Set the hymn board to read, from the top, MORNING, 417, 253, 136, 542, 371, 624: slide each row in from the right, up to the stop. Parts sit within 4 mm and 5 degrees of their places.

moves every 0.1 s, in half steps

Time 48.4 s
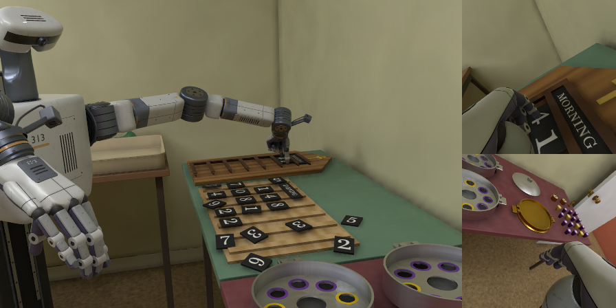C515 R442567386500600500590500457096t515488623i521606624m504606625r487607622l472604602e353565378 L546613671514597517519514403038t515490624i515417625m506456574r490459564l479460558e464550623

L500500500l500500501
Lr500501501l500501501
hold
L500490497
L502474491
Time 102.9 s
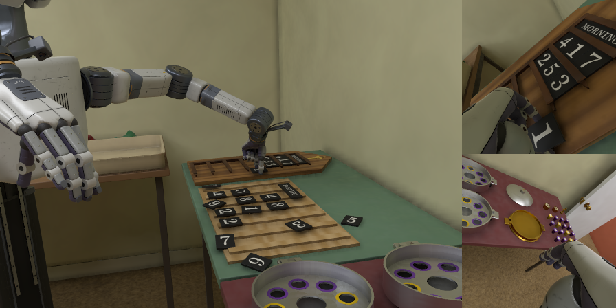C515 R442542386500600500590500457096t515488623i521606624m504606625r487607622l472604602e354540378 L519615640500600500520500402027t515483624i515426625m506455564r490459558l478459552e451532634

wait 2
Lt500496500i500504500
L500500503t500501500i500501500
L501500506t500502500i500498500
L498498509503500500500t500504500i500495500
L498496516513500503500t500506500i500491500m500501502r500500502l500500502
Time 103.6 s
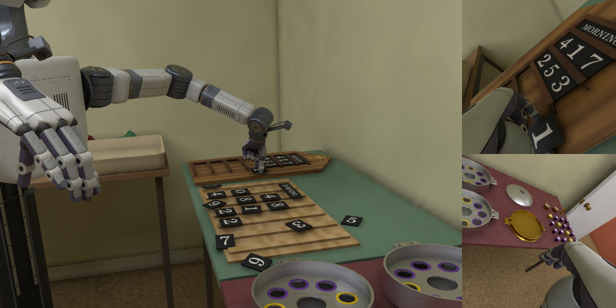C515 R442542386500600500590500457096t515488623i521606624m504606625r487607622l472604602e354540378 L519615641500600501520501402031t515486624i515424625m506455564r490459558l478459552e451532634

L493492528522500504500t500504500i500493500m500501505l500500503
L490494548520500503500m500501507r500501506l500501503
L484496569513500503500m500500506l500500503
L483500583m500500504r500501505
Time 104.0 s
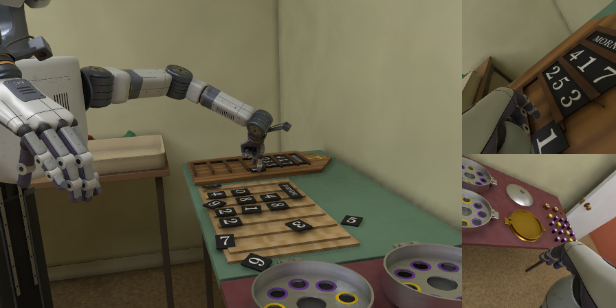C515 R442542386500600500590500457096t515488623i521606624m504606625r487607622l472604602e354540378 L517613650497599513520513403038t515490624i515417625m506457571r490460563l478460556e450532634

L484500582m500500503r500500502l500500502
L487500566r500500502
L490500545l501501502
L496500525t500499500l501501502
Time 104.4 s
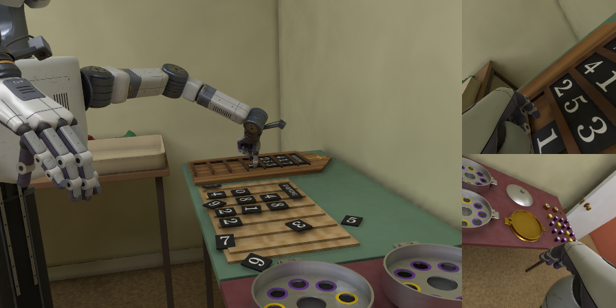C515 R442542386500600500590500457096t515488623i521606624m504606625r487607622l472604602e354540378 L515613663497599513520514403038t515490624i515417625m506457574r490460566l478460558e447531637

hold
hold
hold
L503486487500504500500t500506500i500494500
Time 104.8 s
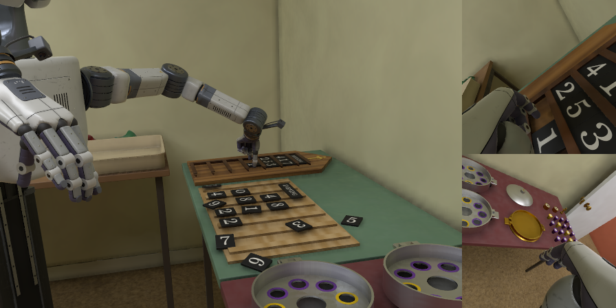C515 R442542386500600500590500457096t515488623i521606624m504606625r487607622l472604602e354540378 L514613665497599514520514403037t515489624i515417625m506457574r490460566l479461560e447531637

L506474469500510500500
L510468439499526502500
L514472411498542506500
L516482393497554508500
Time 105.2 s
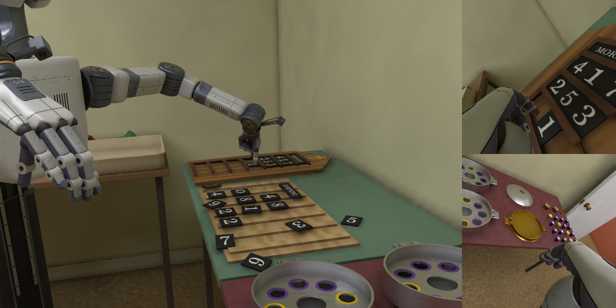C515 R442542386500600500590500457096t515488623i521606624m504606625r487607622l472604602e354540378 L516608654498599513503513401046t515495624i515411625m506457574r490460566l479461560e444530639

L516492388498560509500
L516498388498562509500
L516500388498562509500
L518502387499562507500
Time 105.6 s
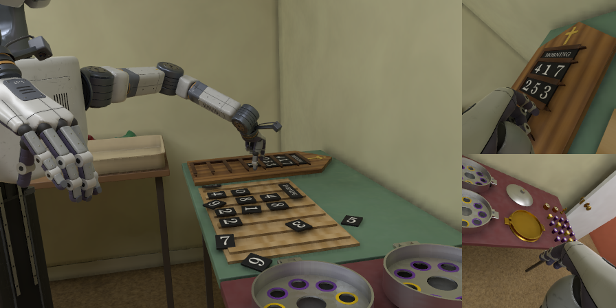C515 R442542386500600500590500457096t515488623i521606624m504606625r487607622l472604602e354540378 L520607632497599513462511408046t515495624i515411625m506457574r490460566l479461560e443530639

L518502387501562508500
L518502387501562508500
L518500387501562508500e525502487
L518500387502562507500e531500483
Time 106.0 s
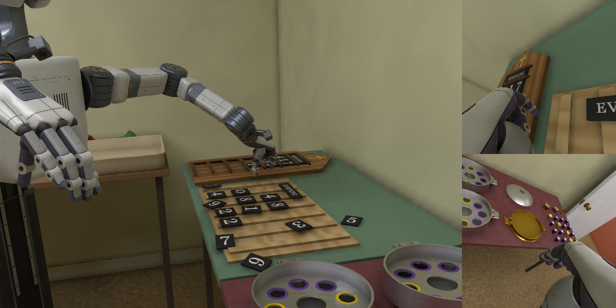C515 R442542386500600500590500457096t515488623i521606624m504606625r487607622l472604602e354540378 L523607609498599516427509433046t515495624i515411625m506457574r490460566l479461560e447531636

L518500387503562505500e534500479
L516500386505562507500
L516500388505562507500
L516500386505564507500
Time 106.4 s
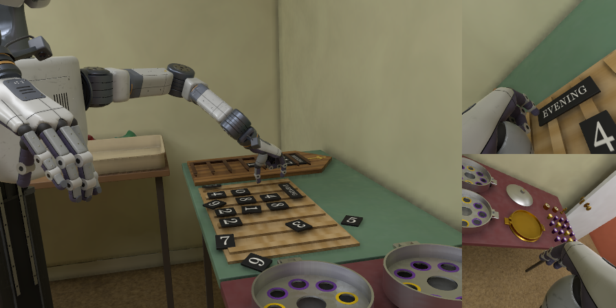C515 R442542386500600500590500457096t515488623i521606624m504606625r487607622l472604602e354540378 L527607587501598520405507470046t515495624i515411625m506457574r490460566l479461560e454531632

L515500387505564504500
L515500387506562502500
L515502387506562502500
L518500387509562502500
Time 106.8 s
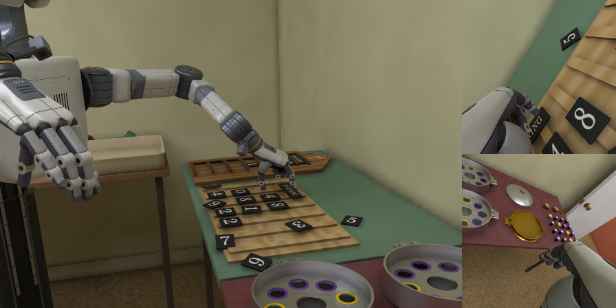C515 R442542386500600500590500457096t515488623i521606624m504606625r487607622l472604602e354540378 L530607564508597522401505513046t515495624i515411625m506457574r490460566l479461560e462533625

L516500388507562501500e543496455
L515500387507562501500
L515500390508562499500
L514500389507562498500
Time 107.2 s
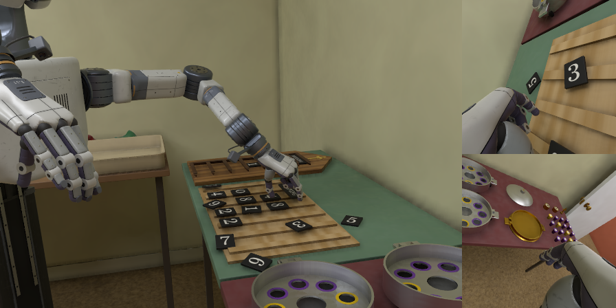C515 R442542386500600500590500457096t515488623i521606624m504606625r487607622l472604602e354541378 L533607542517596523415502553046t515495624i515411625m506457574r490460566l479461560e471532615

L515502390505562497500
L514510394505558497500
L512518407505552497500e535496436
L509524433504538498500
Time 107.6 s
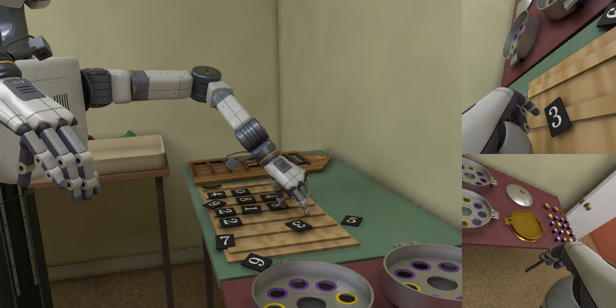C515 R442542386500600500590500457096t515488623i521606624m504606625r487607622l472604602e354541378 L536609521527595518443500582046t515495624i515411625m506457574r490460566l479461560e478532602

L506524464502522497500
L501520488
hold
hold
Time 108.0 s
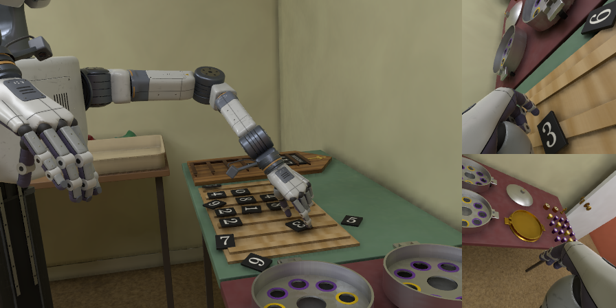C515 R442542386500600500590500457096t515488623i521606624m504606625r487607622l472604602e354540378 L537612516530594517451500587046t515495624i515411625m506457574r490460566l479461560e480533598

hold
hold
L501516498500502500500t500494500i500505500
L503528500
L501526498i500505500
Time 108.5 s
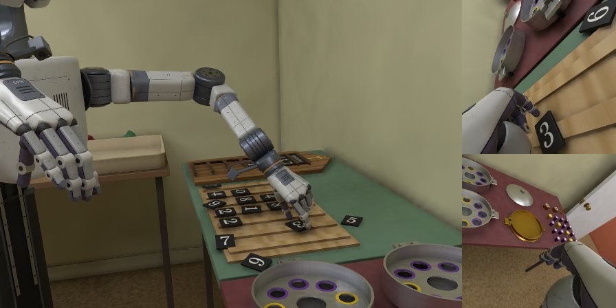C515 R442542386500600500590500457096t515488623i521606624m504606625r487607622l472604602e354540378 L538615516530594517452500588040t515491624i515415625m506457574r490460566l479461560e480535597

Lt500496500i500505500
Lt500496500i500505500
Li500505500
Lt500501500i500501500
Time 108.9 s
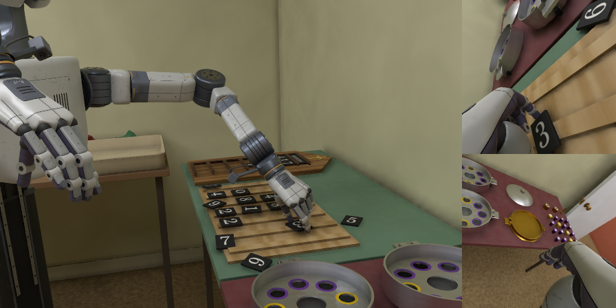C515 R442542386500600500590500457096t515488623i521606624m504606625r487607622l472604602e354540378 L538616516530594516452500588035t515488624i515419625m506457574r490460566l479461560e480535597

L500498503t500496500i500505500m500500499r500500498l500500499
L501486506t501493500i501507500m500500497r500500497l500500497
L499470512500496500500t501492499i501507499
L495456539498488499500t501491499i501507499m500500497r500500497l501500497
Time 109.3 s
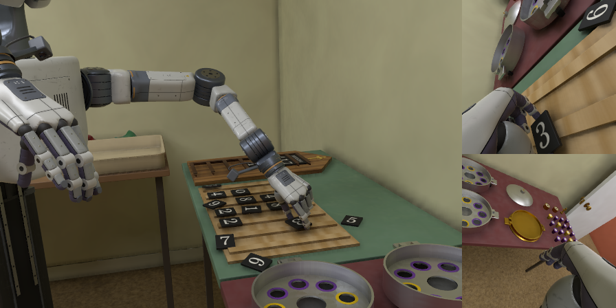C515 R442542386500600500590500457096t515488623i521606624m504606625r487607622l472604602e354540378 L538614517530594517451500587034t515488625i515421626m506456572r490460564l479461557e480534599

L490454571500478500500m500500497r500500497
L486468606500470500500m500500497r500500497l501499498
L482484623500464500500t500493500m500500497r500500497l500500498e449490582
L479498636500460500500e441494581
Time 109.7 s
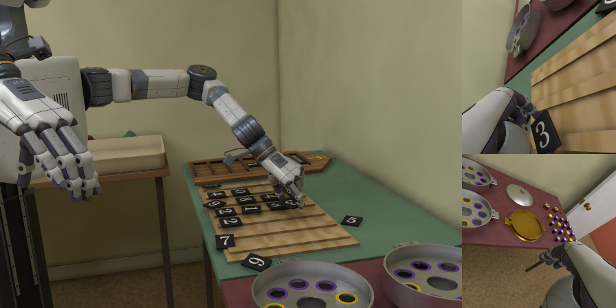C515 R442542386500600500590500457096t515488623i521606624m504606625r487607622l472604602e354540378 L535607535527594522436501577034t515487624i516420625m506456568r490460560l479460555e472532613

L481500638500458500500m500500497r500499498l500499498
L481500635500460500500
L482500636502460501500
L481500638502460501500m500499499r499499499
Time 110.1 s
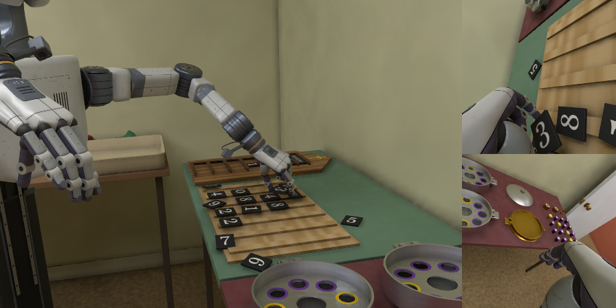C515 R442542386500600500590500457096t515488623i521606624m504606625r487607622l472604602e353540378 L531607563520594528417501556034t515487625i516420625m506456565r491459558l479459553e459531628

L481500638500458500500
L481502638500458500500
L482500636500460500500
L482500636502460501500
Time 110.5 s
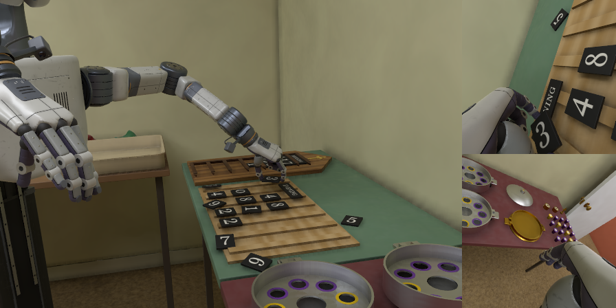C515 R442542386500600500590500457096t515488623i521606624m504606625r487607622l472604602e354540378 L527607591511594532405501530034t515487625i516420625m506455565r490459558l479459553e445529638

L481500638502460501500e438496530
L481500638500458500500e442498526
L482502636500460500500e447498522
Re502500501 L483504632500460500500e456498517
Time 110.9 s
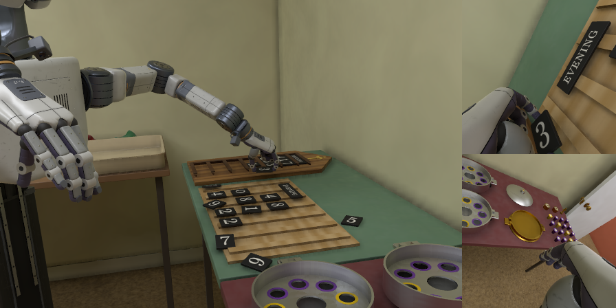C515 R442542386500600500590500457096t515488623i521606624m504606625r487607622l472604602e354541378 L523607618501594534400501502034t515487625i516420625m506455565r490459558l479459553e433528644

L483510619500466500500
L488522593500472500500
L491536567502480501500
L497536533
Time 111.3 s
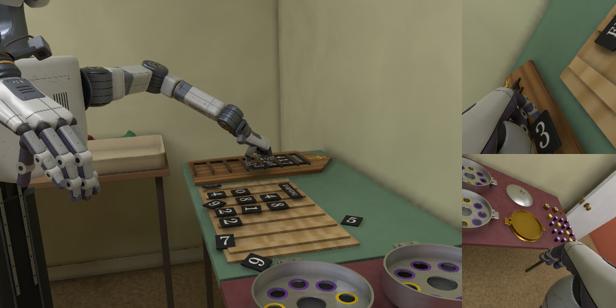C515 R442542386500600500590500457096t515488623i521606624m504606625r487607622l472604602e354541378 L520611637494594533402500482034t515487625i516420625m506455565r490459558l479459553e429528645

L499528514
L500514503
L500506500
hold
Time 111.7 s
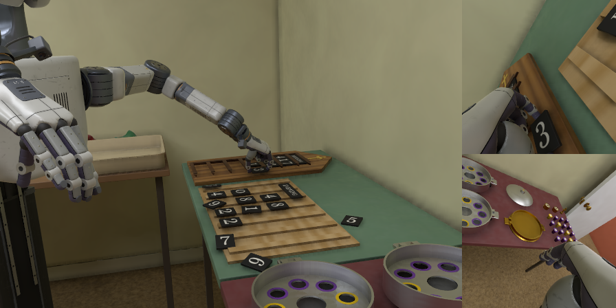C515 R442542386500600500590500457096t515488623i521606624m504606625r487607622l472604602e354541378 L519615639494594533402500481034t515487625i516420625m506455565r490459558l479459553e431528645

hold
hold
L499502502500496500500t501496500i500504500
L498500503500494500500t500499500i501500500
L499500504t500502500i500498500
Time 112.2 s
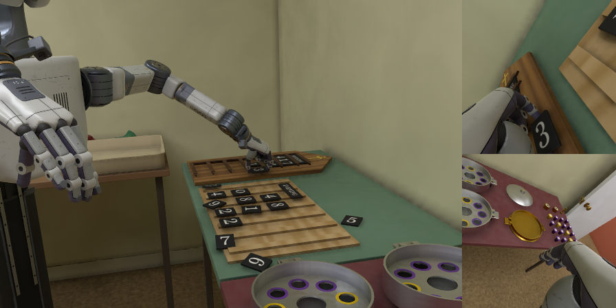C515 R442542386500600500590500457096t515488623i521606624m504606625r487607622l472604602e354541378 L519615639493594533402500479035t514487625i516420625m506455565r490459558l479459553e431528644

L500498500500498503500t500505500i500496500
L508496473498500509500t500507500i499493500m500501502r500500502l500500502
L510494445497502513500i499493500m500501505r500500503l500500503
L482492442495504519500t501503500i500496500m500501507r500500504l500501503
